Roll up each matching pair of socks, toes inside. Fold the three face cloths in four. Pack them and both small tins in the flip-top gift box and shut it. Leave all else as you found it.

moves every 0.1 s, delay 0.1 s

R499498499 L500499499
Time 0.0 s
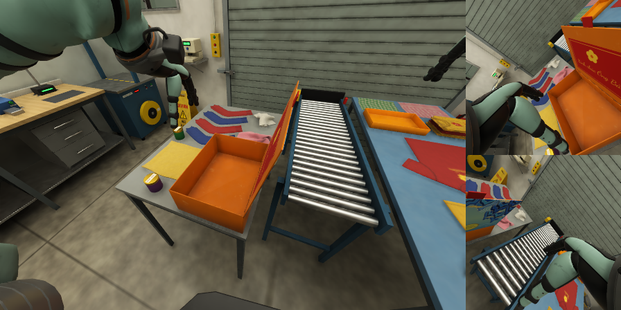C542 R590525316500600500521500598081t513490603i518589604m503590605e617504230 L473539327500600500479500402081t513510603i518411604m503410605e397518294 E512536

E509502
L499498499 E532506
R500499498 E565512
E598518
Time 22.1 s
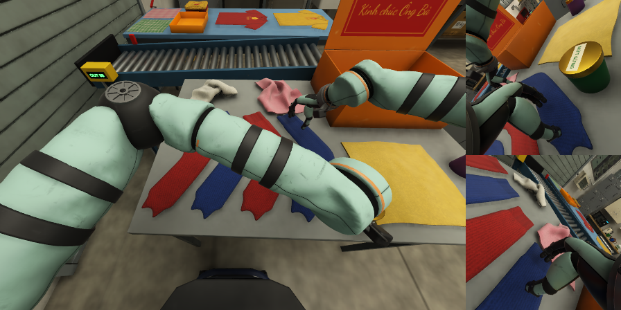C555 R554592348500600499459501591050t513508605i518571606m503571605e611534272 L548592286500600499449499414050t513492605i518429606m503429605e466538291 E500536

R499503499 L499503498
R499508499 L499506498
R499510499 L500506499
R499510499 L500504499
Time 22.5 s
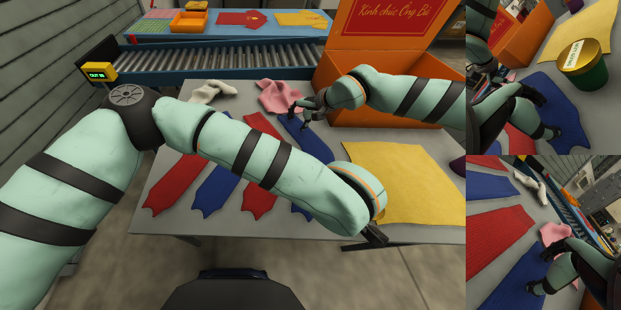C555 R554595348500600499459501591050t513508605i518571606m503571605e611535272 L548594286500600499449499414050t513492605i518429606m503429605e466539291 E500536

R499506499 L499502499
L498501499
R499499498
L499500500
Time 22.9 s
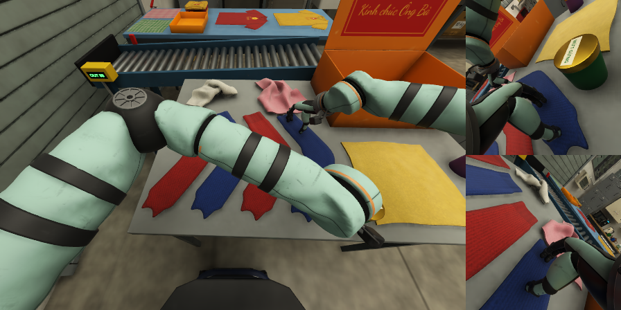C555 R554597348500600499459501591050t513508605i518571606m503571605e610536273 L548595286500600499449499414050t513492605i518429606m503429605e466540291 E500536

R499500499
Rm500499500 L499499499
L499499499
R500500499 L499500499
hold
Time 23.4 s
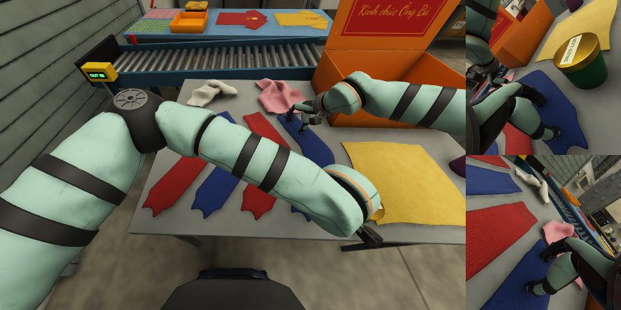C555 R553598348500600500459500591050t513508605i518571605m503571605e610536273 L548596286500600499449499414050t513492605i518429606m503429605e466541291 E500536

hold
hold
R499501499 L500501499
R499502499i500500499 L500502499
R499503499 L499503500
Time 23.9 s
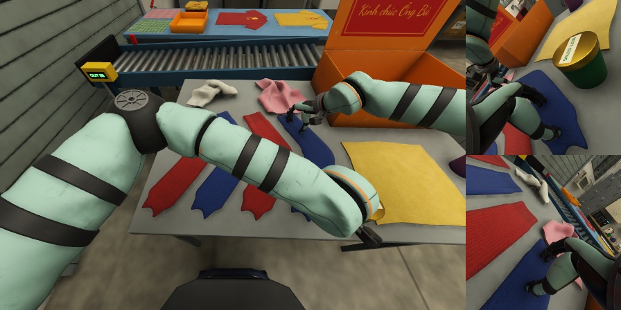C555 R554598348500600500459500591050t513508605i518571605m503571605e611536273 L548597286500600499449499414050t513492605i518429606m503429605e466541291 E500536

R499504499 L499503500501501500500
Rt500501500 L499503500
R500505498i500500501m500500501 L499504499
R500505499
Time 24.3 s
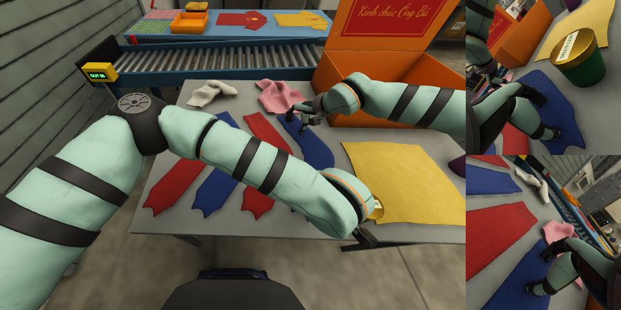C555 R554598349500600500459500591050t512508604i518571605m503570605e610537274 L548598287500600501448501414050t513492605i518429605m503429605e466542292 E500536

L500504500
R500505499499501500500
Rt501501500
R500505499499500500500
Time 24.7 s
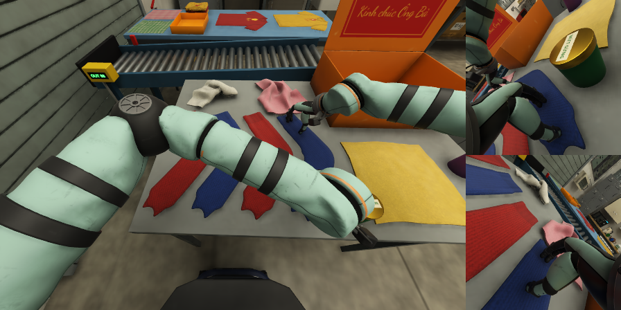C555 R554598349500600500459500591050t512508604i517571605m503570605e611537274 L549598287500600501448501414050t513492604i517430605m503429605e467543292 E500536

Rt502501500 Lm500500501
Lt499499500
hold
R500504499t501506500i500495500m500495500 L499503499t500495500i500505500m500505500
R500502499 L499500499
R500500499 Lt500495500
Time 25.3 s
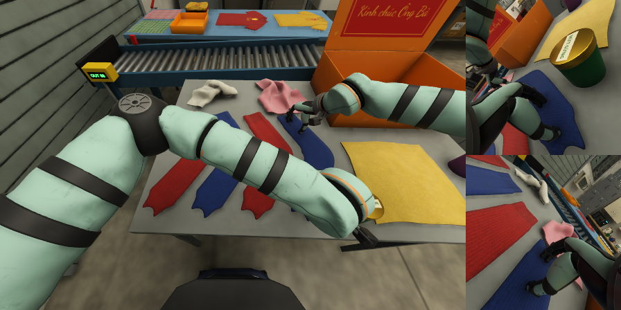C555 R554598349500600500459500591047t512509604i517569605m503569605e611537274 L549598287500600501448501414047t513491604i517431605m503431605e467542292 E500536

Rt500505500i500495500m500495500 Lt500495500i500505500m500505500
Rt500504500i500495500m500495500 L499500499i500505500m500505500
Rt500504500i500495500 Lt500496500i500505500
R499501499t500504500i500495500m500496500 Lt500496500i500505500m500505500
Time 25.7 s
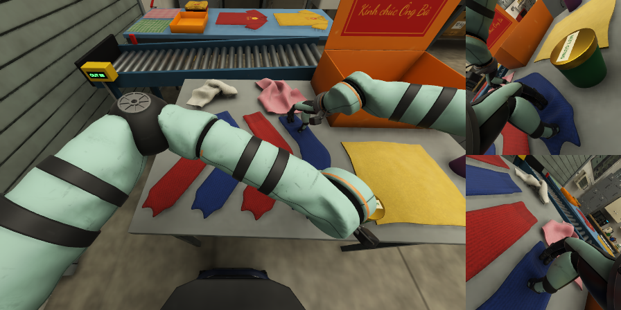C555 R554598348500600500459500591038t513513604i517565605m503564605e611536273 L549598286500600500448500414038t513487604i517435605m503436605e467542291 E500536

Rt500504500i500495500m500496500 Lt500496500i500506500
Rt500504500i500495500m500496500 Lt500496500i500506500m500504500
Rt500505500i500495500m500496500 Lt500496500i500506500m500505500
R500502499t500505500i500495500m500496500 L499501499t500496500i500506500
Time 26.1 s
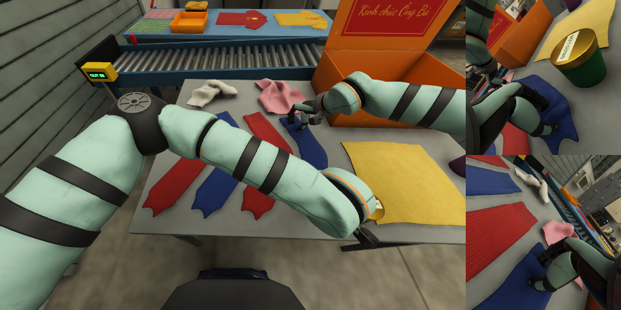C555 R553598348500600500459500591030t513516605i517559605m503558605e611536273 L548598286500600500448500414029t513483604i517441606m503442605e466542291 E500536

Rt500505500i500495500m500496501 Lt500495500i500507500m500505500
Rt500506500i500495500m500496501 Lt500495500i501507499m500505500
Rt500506500i500495500m500495500 Lt500495500i501508499m500505500
R500501499t499507500i500494500m500495500 Lt500495500i500508499m500505500
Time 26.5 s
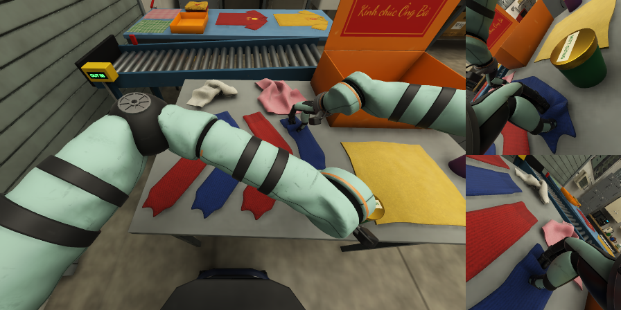C555 R554598349500600500459500591022t513519605i517553605m503553605e611537273 L549598287500600501448501414018t513478605i518447606m503447605e466542291 E500536

Rt499508499i500494500m500495500 Lt500495500m500505500
Rt499509499i500494500m500495500 Lt500495500i500502500m500505500
R499502500t500503499i500494500m500495500 Lt500495500m500505500
Ri500494499m500495500 Lt500494500m500505500
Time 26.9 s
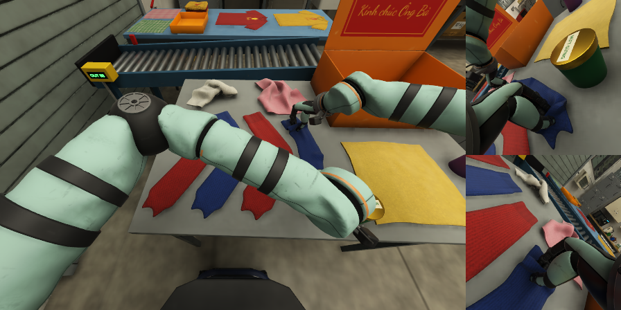C555 R554598348500600499459500591012t513523605i517547606m503548605e611536273 L549598287500600500448501414009t513473605i518450606m503452605e466542291 E500536

Ri500493498m500495500 Lt500494500m500506500
R500501499m500495500 Lt500494499m500506499
Rm500495500 Lt500493499m500502499
Rt501516496i499494498m500497498 Lt500492499
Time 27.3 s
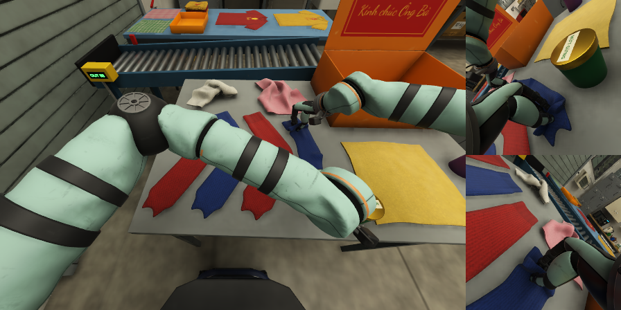C555 R554598348500600499459501591005t513522605i517539604m503540605e611536273 L549597287500600500448501414003t513469605i518450606m503457606e466542291 E500536

Rt502531488i498485492m501493495 Lt501492497i500506498m501504498
Rt505541478i497477485m501489492 Lt503477489i499517493m501511495
Rt505540478i497477485 Lt505465479i498526487m501516492
Lt506461474i497527485m502517490
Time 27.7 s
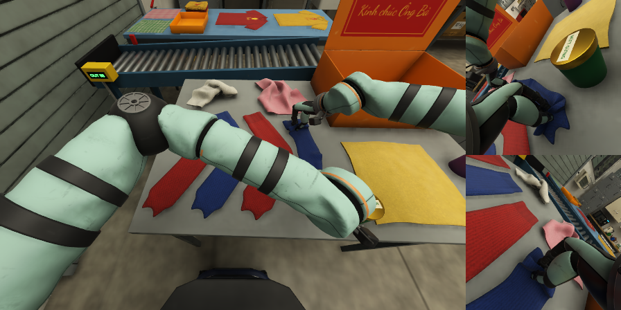C555 R554598348500600499459501591000t514526604i517538604m504538603e611536273 L548598287500600501448500414000t513467605i519452605m503456606e466542291 E500536

Ri496476484m501489493
Rt505540477 Lm501516491
Rm501488493 Lt506462475
R499499500 L499500499
R500492498i496475483 L500493500
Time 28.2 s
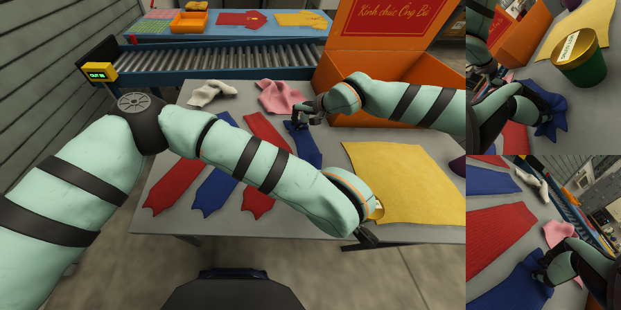C555 R554598348500600499459501591000t514527604i518539604m504537604e611536273 L548598287500600500448500415000t513466605i518454605m504457606e466542291 E500536

R501483496t504541477 L501484502
R502475495 L503475504500499500500
R502471494501500500500 L503472505
R501470493m501488493 L503471505
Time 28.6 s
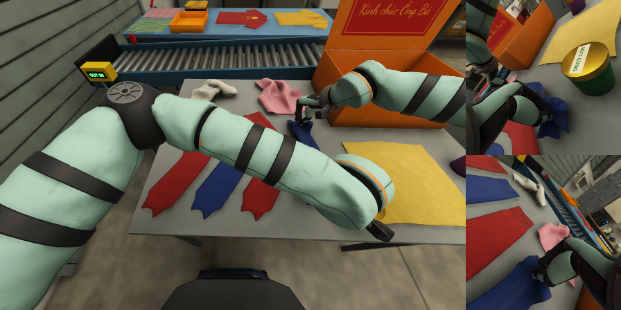C555 R554592347500600500459500591000t514527604i518539604m504537604e612533270 L549592287500600500449500414000t513466605i518454605m504458606e466538290 E500536

R501472494 L502473505
R501477495 L502478504
R500484497m501488492 L501483502
R497490498 L497489501
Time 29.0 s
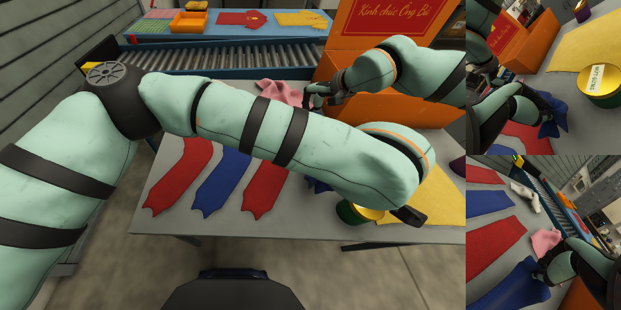C555 R555580345500600501459499591000t514527605i518539605m504536604e613529268 L551580290500600500449500414000t514466604i518454605m504458606e467532290 E500536

R493493499 L493493500
R487495499 L488495499
R483496500 L483496499
R478496500 L477496500
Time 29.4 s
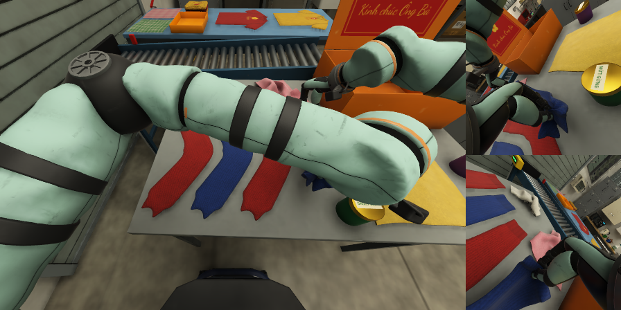C555 R551577345500600500459500591000t514527605i518539605m504536604e612527269 L547577291500600500449500414000t514466604i518454605m504458606e464529290 E500536

R474496500 L473496500
R470496499 L470497500
R467497499 L468497500
R465497500 L466497500499500501500
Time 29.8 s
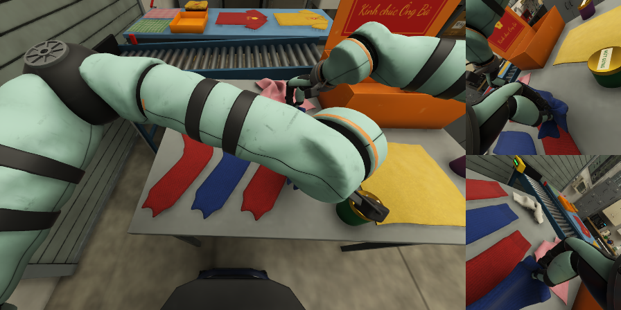C555 R540576345500600500459500591000t514527605i518539605m504536604e607527274 L535576291500600500449501414000t514466604i518454605m504458606e453528293 E500536

R464497500 L464497500
R463497500 L463497500e464504501
R463497500 L463497500e464505499
R463497500 L464498500e463504497
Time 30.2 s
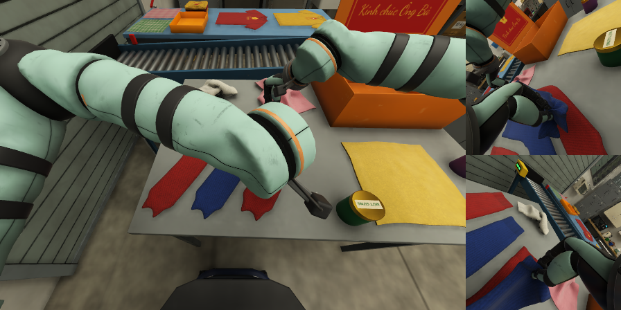C555 R524576345500600500459500591000t514527605i518539605m504536604e597526281 L520576291500600500449500414000t514466604i518454605m504458606e438527293 E500536

R465497500 L465498500e463504495
R467497499 L466497500e464504493
R469498499 L469498500
R472498500 L473498500
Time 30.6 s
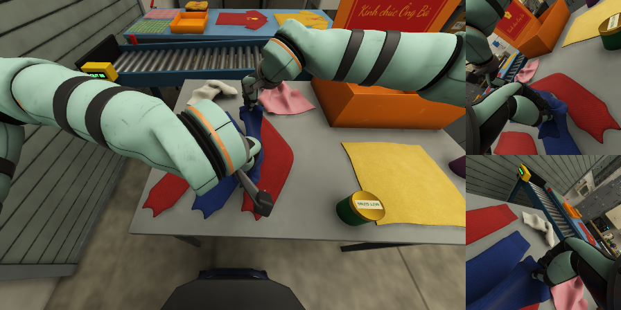C555 R510575346500600500459500591000t514527605i518539605m504536604e586526287 L505575292500600500449500414000t514466604i518454605m504458606e423528291 E500536

R476498500 L476498499
R481498499 L481498499
R487498499 L486498499
R493498499 L493498499
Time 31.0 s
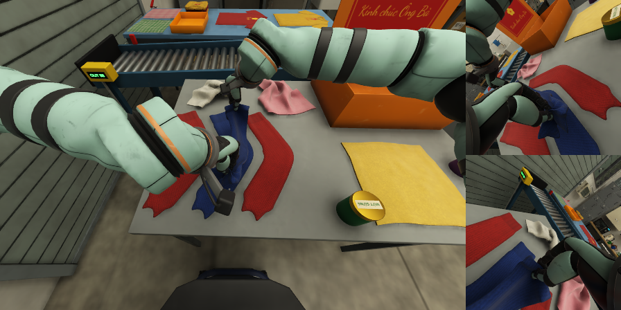C555 R500575346500600500459500591000t514527605i518539605m504536604e577526290 L496575292500600500449500414000t514466604i518454605m504458606e411529287 E500536

hold
hold
hold
hold
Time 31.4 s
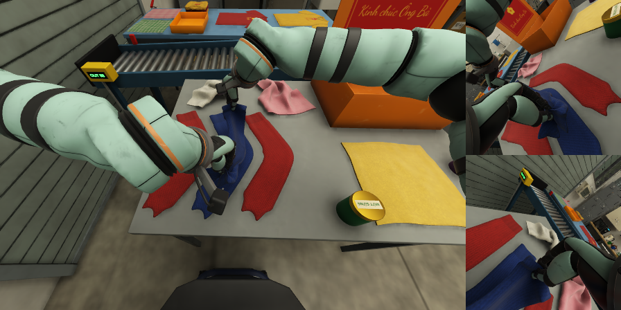C555 R499575346500600500459500591000t514527605i518539605m504536604e575526291 L494575292500600499449499414000t514466604i518454605m504458606e409529286 E500536

hold
R501499499
L501499499
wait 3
R502500499501500500500 L502500499498500501500
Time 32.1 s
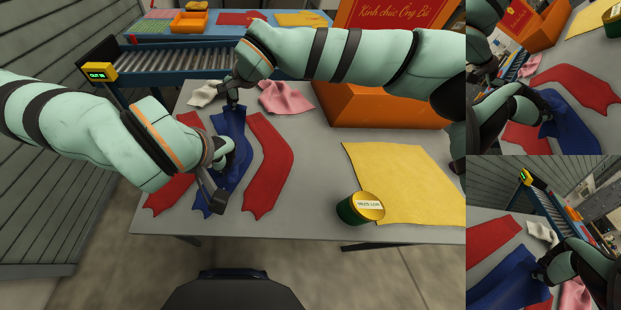C555 R499575346500600500459500591000t514527605i518539605m504536604e575526291 L494575292499600499449499414000t514466604i518454605m504458606e409529286 E500536

R504502498503500501500 L504502499497500502500
R506504498504500502500 L506504499496500503500
R507506498504500502500 L506505499494500503500
R506506498504500502500i495474483 L506506499494500504500
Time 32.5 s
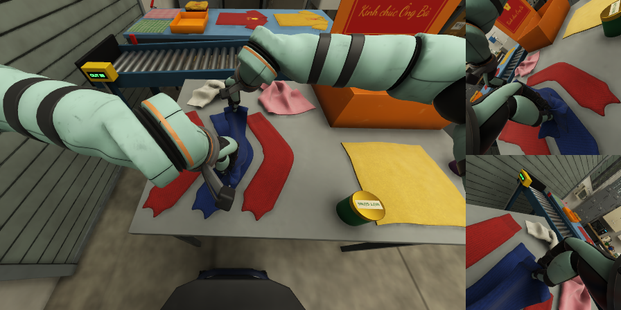C555 R500576346499600504459496591000t514527605i518539605m504536604e578527290 L496576292497600495449494414000t514466604i518454605m504458606e412529288 E500536

R506506498505500502500 L506507499494500504500
R506507498505500502500 L506507498494500504500
R505507498505500502500t504541476 L506507499494500503500
R504508498504500502500 L504507499494500503500
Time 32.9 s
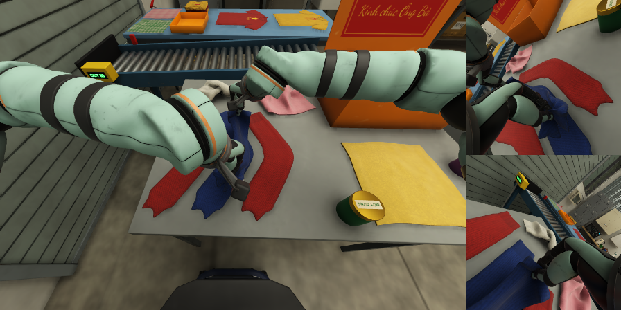C555 R502579346496599510460489591000t514527605i518539605m504536604e582529290 L498579292492599487449484415000t514466604i518454605m504458606e416529290 E500536

R502508498504500502500 L502508499495500503500
R499508498504500502500 L499509500496500502500
R496509499504500501500 L496509500497499502500
R492510500503500501500 L493510500497499502500
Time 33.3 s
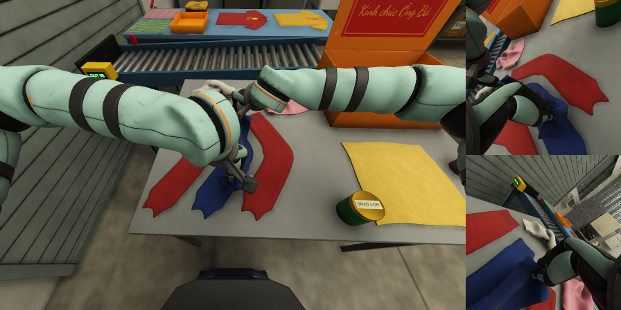C555 R503584346492598517460481590000t514527605i518539605m504536604e584533289 L499584292487597478450474417000t514466604i518454605m504458606e419531291 E500536

R490511500503500502500 L491510500497500502500
R489510500503500502500 L490510500
R490509499 L490509500499500500500
R491508499500500499500 L491509500501500499500
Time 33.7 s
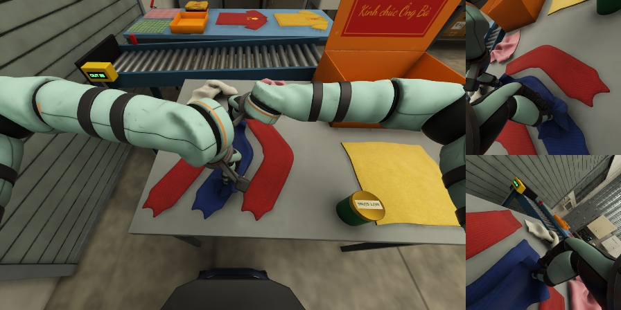C555 R499589347490597521461476589000t514527605i518539605m504536604e582537291 L495589292484595474452469418000t514466604i518454605m504458606e416534290 E500536

R492508499497500498500 L492508500504500498500
R493507500495500498500 L492506500507500497500
R493506500494500497500 L493505499508500496500
R494504499494500497500 L494505499507500495500
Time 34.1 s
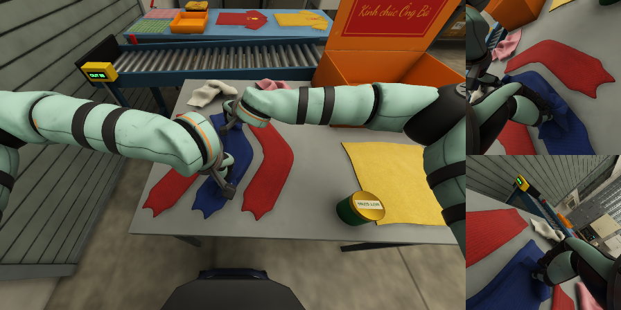C555 R496594347492598517460481590000t514527605i518539605m504536604e577539292 L492593293487597479451475417000t514466604i518454605m504458606e411538289 E500536

R495503499495500498500 L495504499506500496500
R498501499497500499500 L497501499504500498500
hold
hold
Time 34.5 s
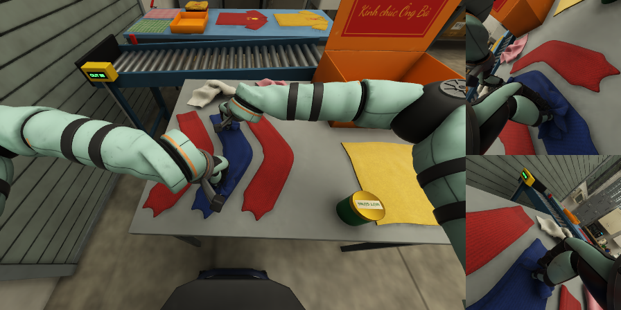C555 R494596347496599510459489591000t514527605i518539605m504536604e574539293 L490595293493599487450486415000t514466604i518454605m504458606e407542287 E500536

R500498500500500500500t504541477i495475483m501489492 L501499498i498524486
R500498501499500500500t502529487i498487493m500499498 L500499497501500500500t503475487i499513493m500504496
R499498501t499502499i500512502m499521502 L499499497t500505499i500491500m499484500
R499499501499500499500t498480500i501532502m500534501 L498499496502500499500t499527500i499476500m500475500
